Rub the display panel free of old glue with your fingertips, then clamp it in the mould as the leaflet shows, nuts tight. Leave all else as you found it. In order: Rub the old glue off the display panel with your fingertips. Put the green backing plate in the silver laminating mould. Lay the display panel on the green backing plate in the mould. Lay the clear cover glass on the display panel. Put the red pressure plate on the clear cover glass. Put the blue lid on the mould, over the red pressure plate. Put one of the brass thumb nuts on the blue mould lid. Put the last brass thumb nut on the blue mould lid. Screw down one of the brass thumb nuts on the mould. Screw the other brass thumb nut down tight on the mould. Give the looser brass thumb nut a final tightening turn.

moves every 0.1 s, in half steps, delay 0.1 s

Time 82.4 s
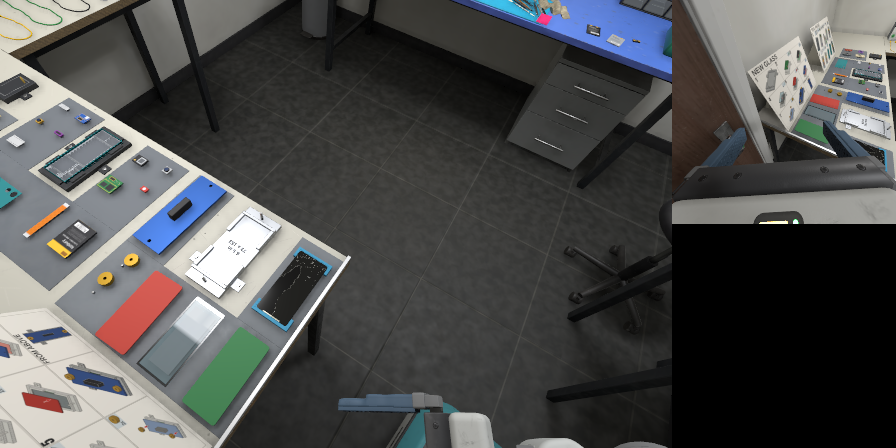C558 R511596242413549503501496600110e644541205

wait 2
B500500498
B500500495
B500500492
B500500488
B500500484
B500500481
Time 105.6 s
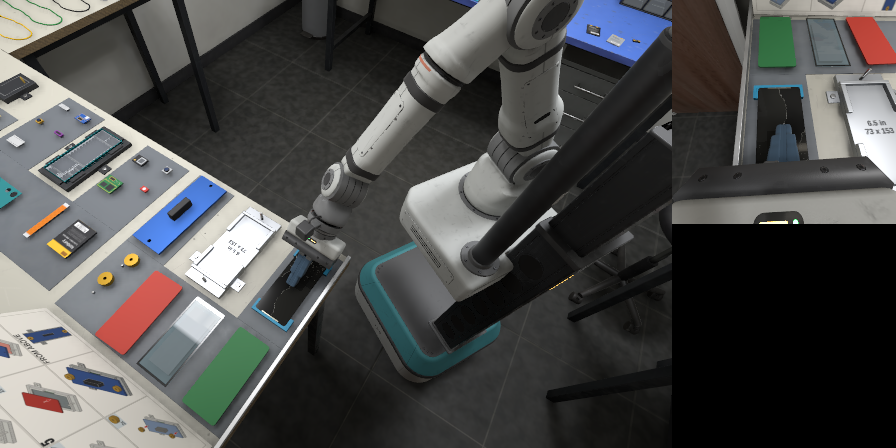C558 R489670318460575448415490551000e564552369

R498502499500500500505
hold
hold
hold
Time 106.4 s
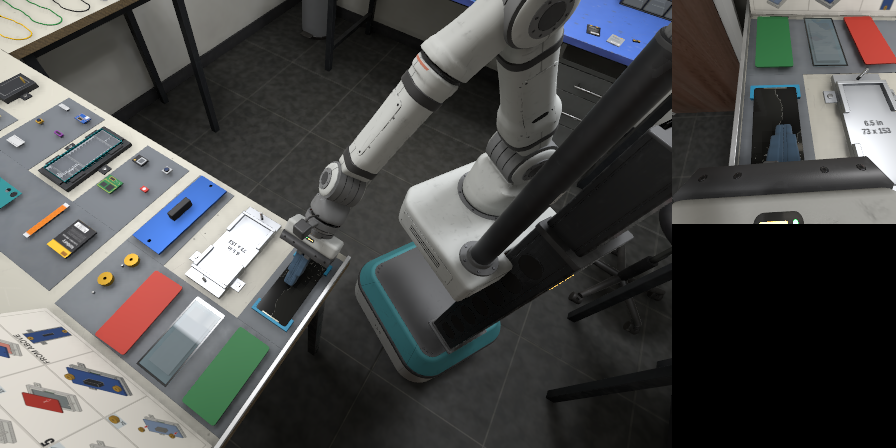C558 R490670318460575448415490551000e565551369

R541508471
R546508468
R545508470
R517508486
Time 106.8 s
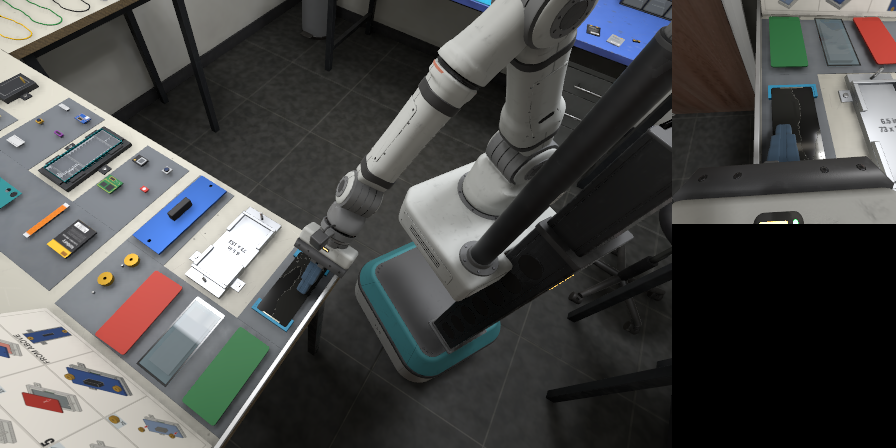C558 R497670313458575449416489552000e569550367

R483508507
R460508521
R447508527
R442508530
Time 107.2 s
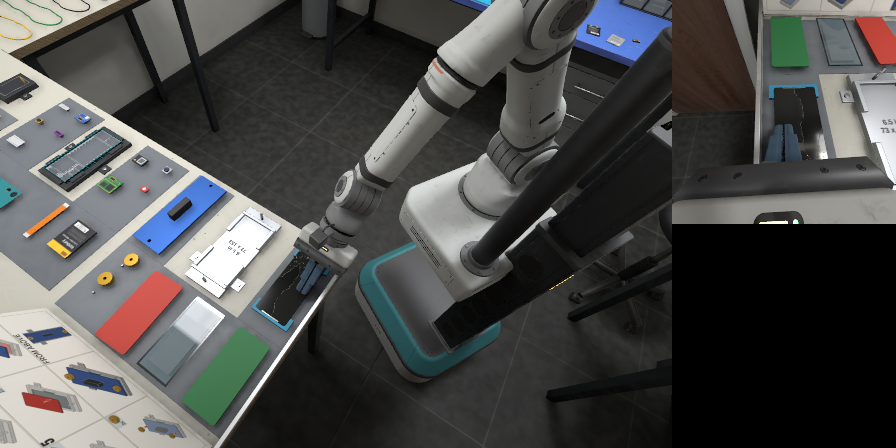C558 R495670315460575448415490551003e568550367

R439508533
R440508531
R447506527
R476506509
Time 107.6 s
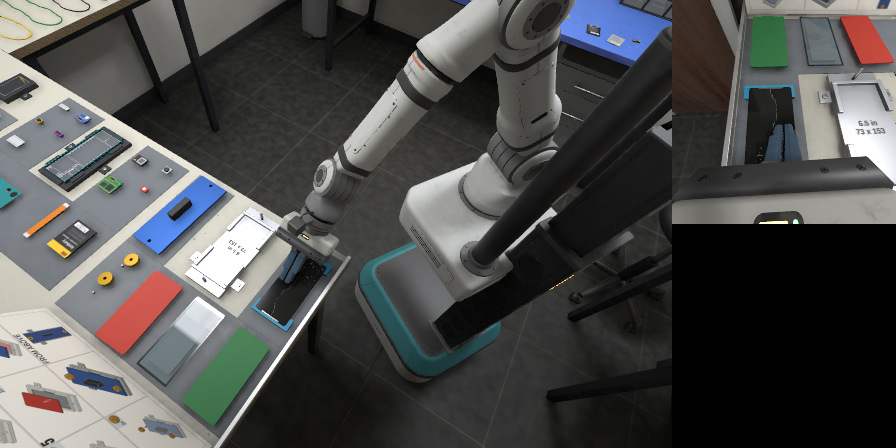C558 R486670320461576448414491551002e563552370

R512506487
R536506474
R548508467
R551508466
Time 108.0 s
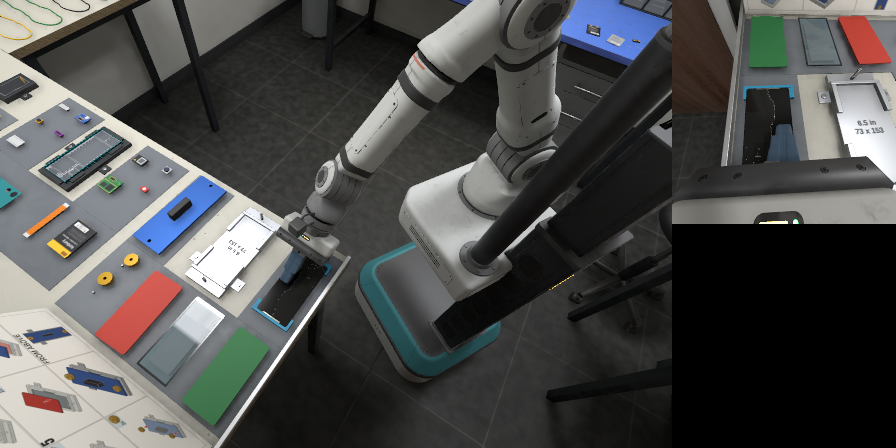C558 R488670319459575449415489552000e564552370

R551508466
R553508464
R547508471
R519508487
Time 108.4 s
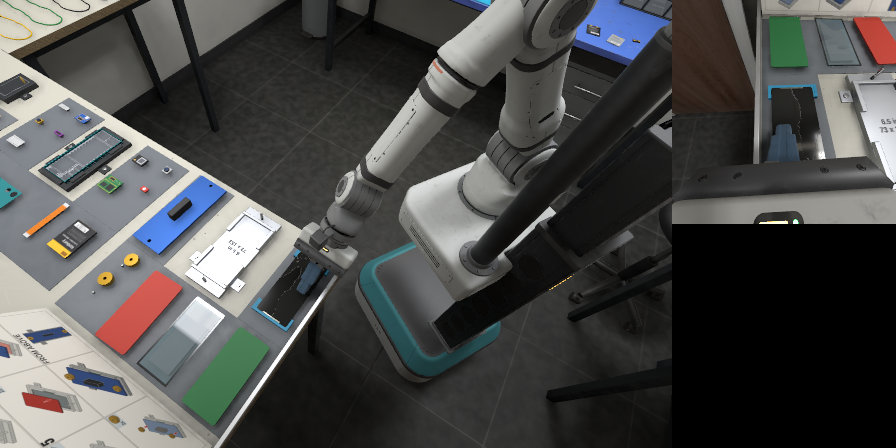C558 R497670313458575449416489552000e569550367

R483508507
R459508523
R447508529
R444508532
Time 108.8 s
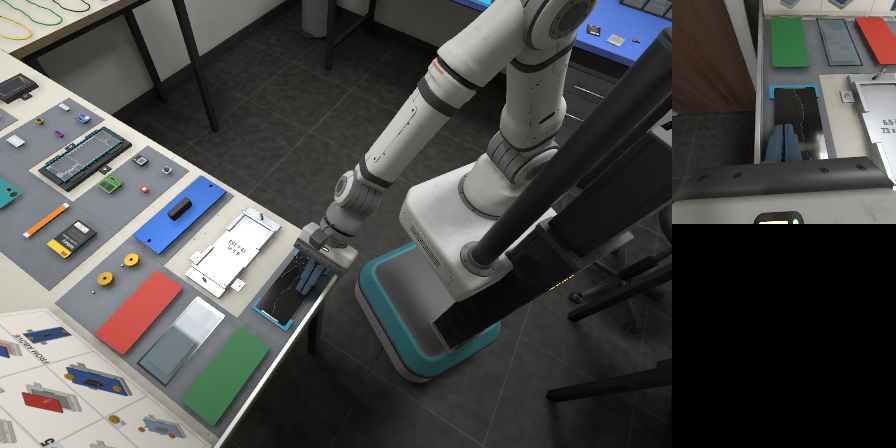C558 R495670314460575448415490551003e568550367

R439508533
R440508531
R443506528
R473508512
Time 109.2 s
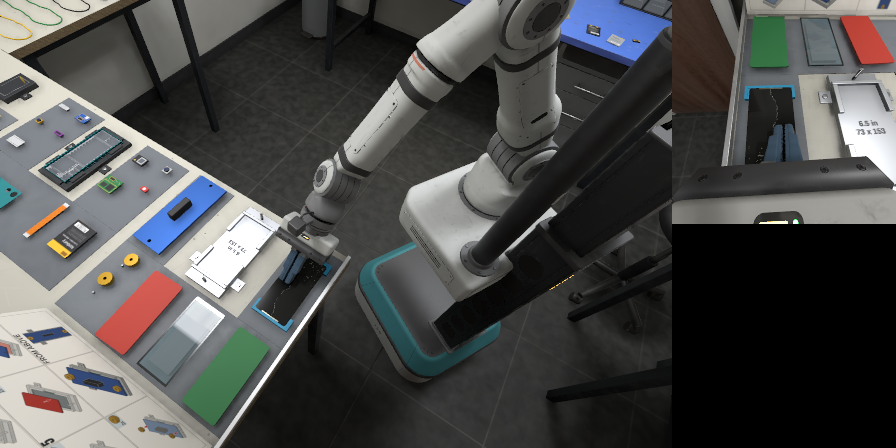C558 R486670320461576448414491551002e563552370

R505508491
R531506476
R543506470
R546508468
